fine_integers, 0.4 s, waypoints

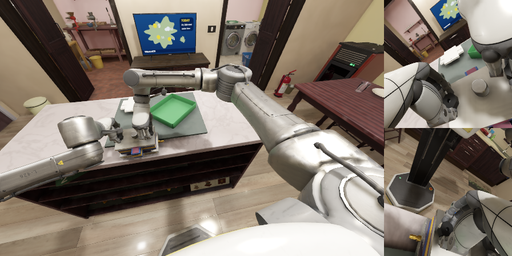R 579 36 120, 15 -1 -99, -90 40 -14, 25, tips 15 29 134, 26 71 135, 6 71 135, -11 46 60. L 597 173 120, 14 -3 -99, -99 -2 -14, 25, tips 15 -30 134, 25 -71 135, 6 -70 135, -11 -46 60. Base. Head -19 46. Camera 134 -23 569, 66 -22 -72, -32 -95 0
57917,3636,12004,-16480,25300,-1297,2544,1507,2931,13407,2621,7111,13517,630,7079,13495,-1078,4626,6044,59719,17286,12020,-21814,21386,-1884,2451,1515,-2971,13395,2503,-7130,13507,650,-6955,13459,-1076,-4627,6005,0,0,0,-3253,7981

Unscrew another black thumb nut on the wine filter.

57802,3620,12002,-19984,22877,-1635,1025,1708,5838,12406,2398,5768,13102,613,5912,13049,-1075,4547,6096,59664,17130,12020,-24722,18072,-2071,934,1714,-5619,12494,2310,-5698,13070,624,-5768,13022,-1070,-4491,6166,-60,8,-3,-3240,7979
